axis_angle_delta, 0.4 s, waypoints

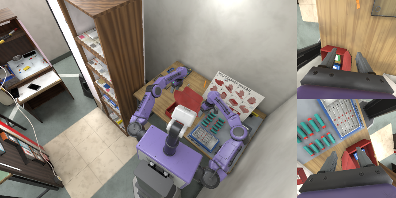R 541 -60 313, -21 4 -98, -86 47 20, 61. L 632 251 309, -20 5 -98, 94 -27 -21, 61. Base. Camera -243 -63 1442, 48 33 -82, 56 -83 0

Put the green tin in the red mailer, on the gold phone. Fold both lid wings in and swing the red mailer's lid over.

right position: 0.5 0.9 -0.2; rotation: 0.35 -0.91 0.25 0.3; gripper: 3.6
left position: -0.4 -1.0 0.0; rotation: -0.92 0.32 0.23 0.1; gripper: 3.4
base: -0.1 0.0 0.0
